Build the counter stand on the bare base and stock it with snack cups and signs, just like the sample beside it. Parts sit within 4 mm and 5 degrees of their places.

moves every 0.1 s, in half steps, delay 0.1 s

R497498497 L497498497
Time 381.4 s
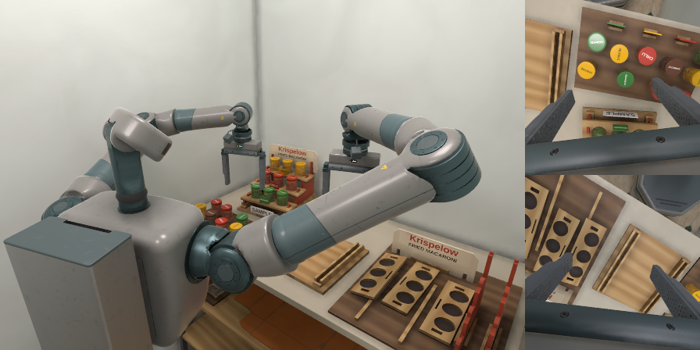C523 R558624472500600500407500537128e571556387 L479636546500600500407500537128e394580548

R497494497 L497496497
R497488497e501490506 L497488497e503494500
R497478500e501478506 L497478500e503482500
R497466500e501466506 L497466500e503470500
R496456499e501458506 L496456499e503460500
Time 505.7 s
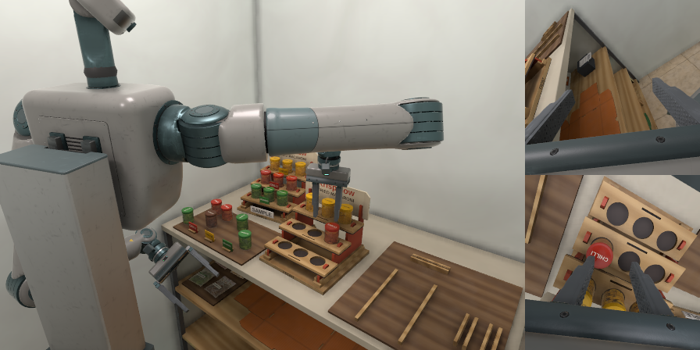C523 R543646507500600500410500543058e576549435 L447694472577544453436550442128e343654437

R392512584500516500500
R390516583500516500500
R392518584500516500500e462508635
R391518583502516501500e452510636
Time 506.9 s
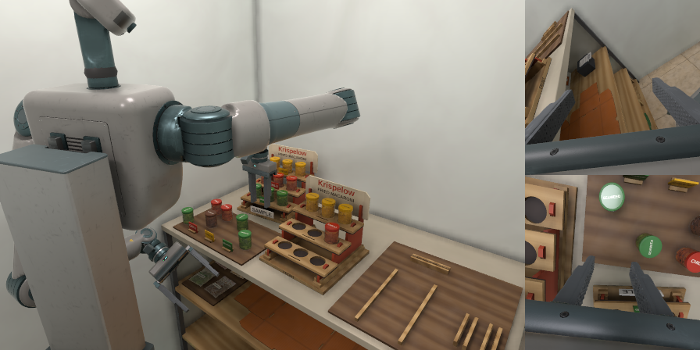C523 R488656552500600499426501568058e547556501 L447694472577544453436550442128e343654437

R392520584502516501500
R393520582502516501500
R393522582502516501500e391528575
R401524576502514501500
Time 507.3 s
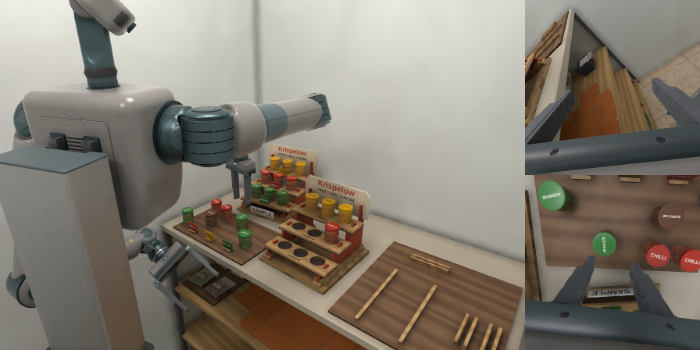C523 R470660567500600499434501575058e529562515 L447694472577544453436550442128e343654437

R412524567502514501500
R435526549502510501500
R458522533
R479514514
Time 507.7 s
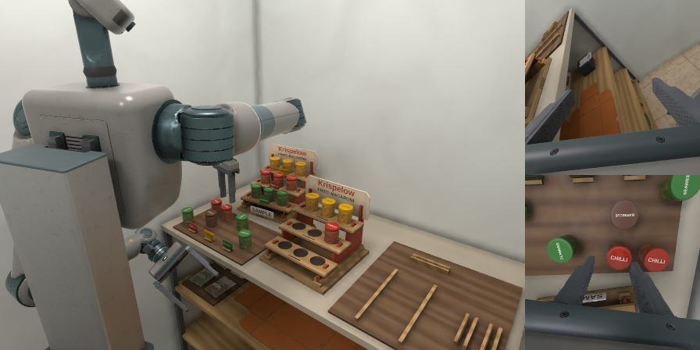C523 R457665577500600499439501579058e515566523 L447694472577544453436550442128e343654437

R492506506502502501500
hold
hold
hold
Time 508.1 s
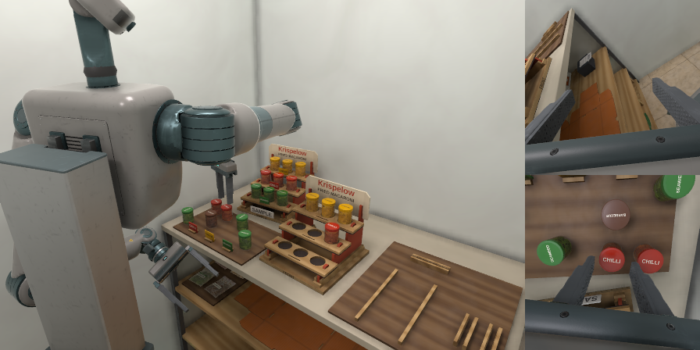C523 R456666578500600500439500579058e513567523 L447694472577544453436550442128e343654437

hold
hold
R501498496
R504498495
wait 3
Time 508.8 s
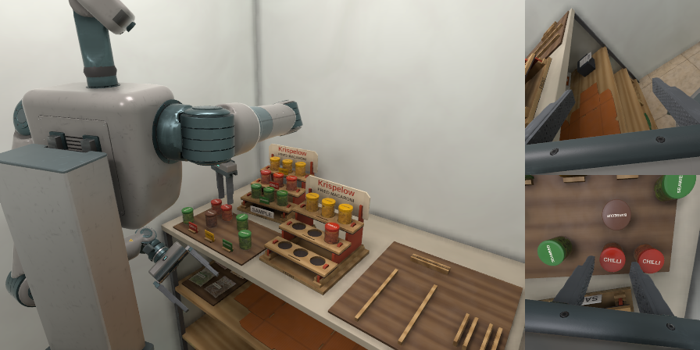C523 R457666577500600500439500579058e514567523 L447694472577544453436550442128e343654437

hold
R499508497
R499522497
R499538497501498498500
R500546500
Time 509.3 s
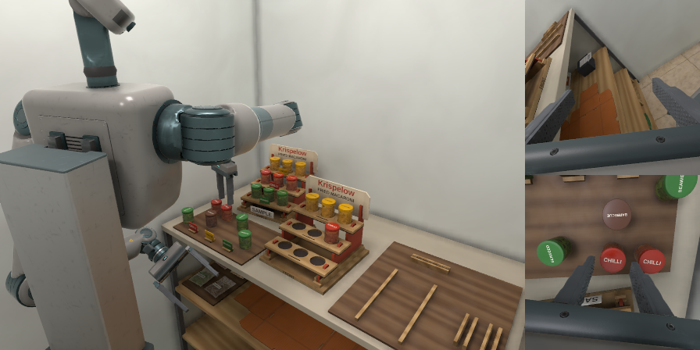C523 R457668578500600500439500579058e513569523 L447694472577544453436550442128e343654437

R499542497
R500530500
R499516497
R501506498
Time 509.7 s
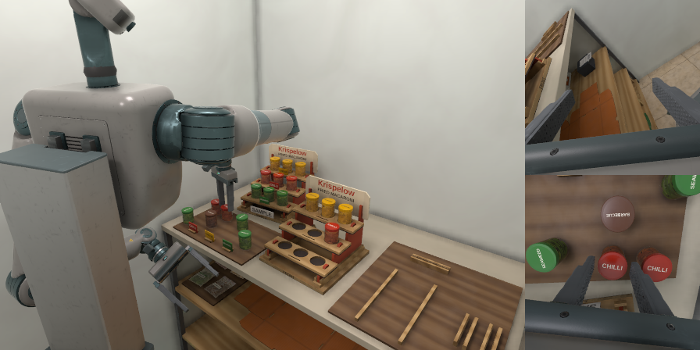C523 R456675578500600500439500579058e511573523 L447694472577544453436550442128e343654437

hold
hold
R501498498500500500485
hold
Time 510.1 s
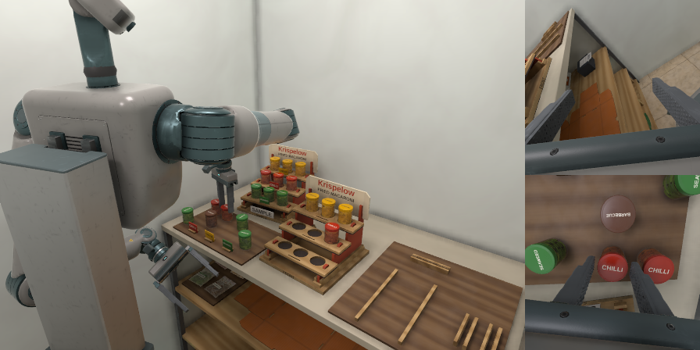C523 R457676578500600500439500579047e511574523 L447694472577544453436550442128e343654437

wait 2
R499496497500500500495
R499482497
R501464496500502500500
R507436490500510500500
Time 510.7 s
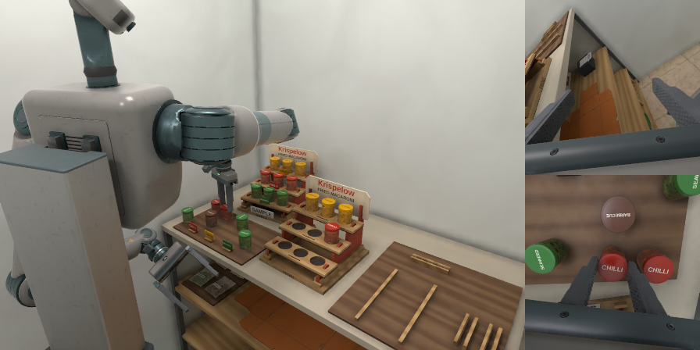C523 R457674578501600500439500579047e512572523 L447694472577544453436550442128e343654437

R513418477500520500500
R529414454500540500500
R543424434499558502500
R558444420499574502500e588454454
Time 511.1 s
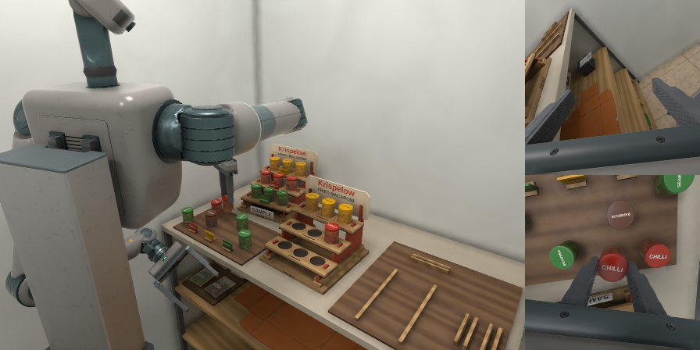C523 R461660572500600501456500590047e521563520 L447694472577544453436550442128e343654437

R566460416499582502500
R569472412498584499500
R570478415498586499500
R572478417498586499500
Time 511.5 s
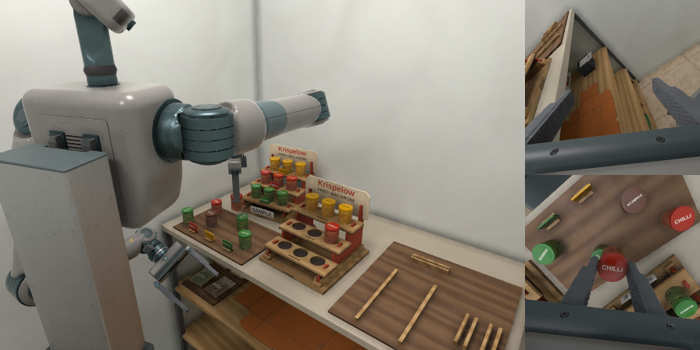C523 R472654557500600501504499600047e537557510 L447694472577544453436550442128e343653437

R573480420497586501500
R574478422497586501500e575484427
R577478426498586499500
R578478430498586499500
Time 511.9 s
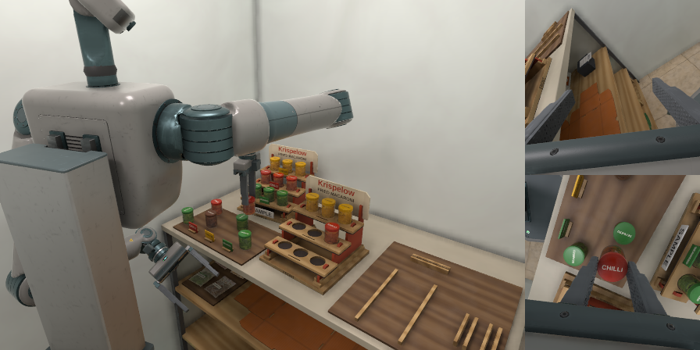C523 R486651544500600500553500585047e550555497 L447694472577544453436550442128e343654437

R580480431498586499500
R581480433500586500500
R583478436500584500500
R586478439500584500500e555490402
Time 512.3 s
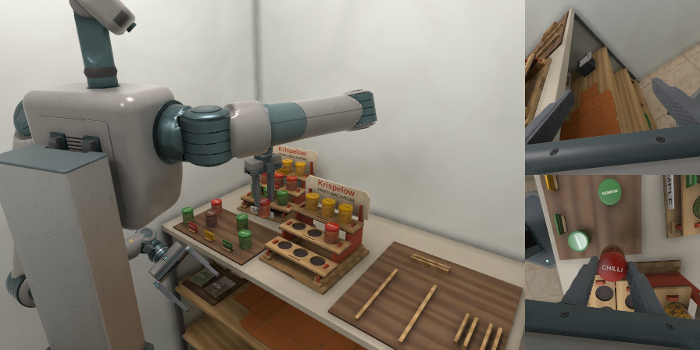C523 R500648532499600500588500547047e562554480 L447694472577544453436550442128e343654437

R587478441498584499500e552490401
R589478444498586499500e544490398
R589478444498586499500e541492395
R592478447498586499500e534492397
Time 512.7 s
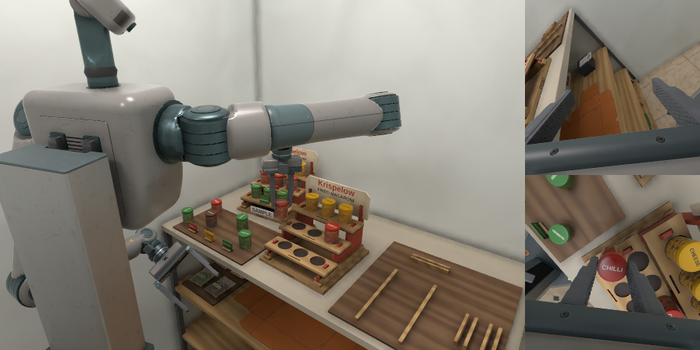C523 R516644522499600500600501498047e571552462 L447694472577544453436550442128e343654437

R594480452498584499500e529494398
R591490455498582499500e522502408
R586502460499576497500e517504417
R573522468499562497500
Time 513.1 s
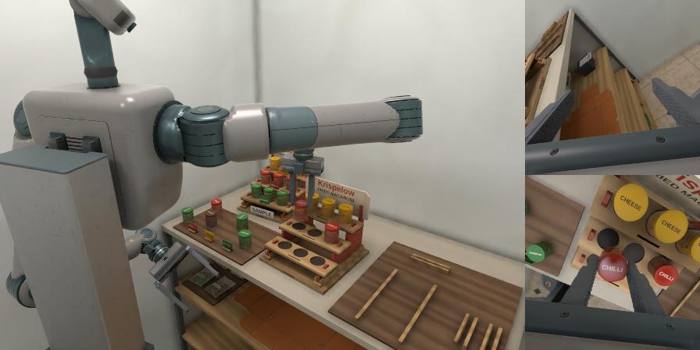C523 R532642514499600500587501450047e575552445 L447694472577544453436550442128e343654437

R556538475501548498500
R532546485500528500500
R513542493
R503528497501504498500
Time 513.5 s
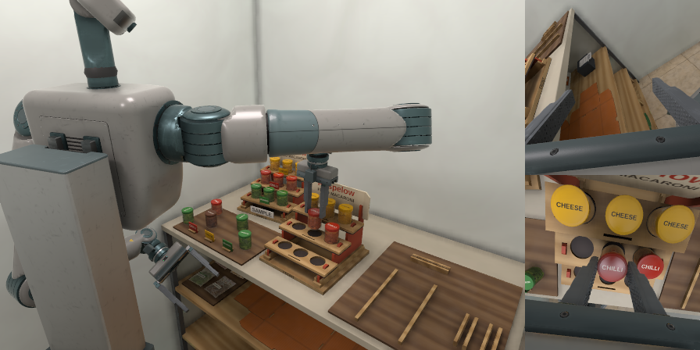C523 R540650511499600500574501432047e576555439 L447694472577544453436550442128e343654437

R498512499
hold
hold
hold
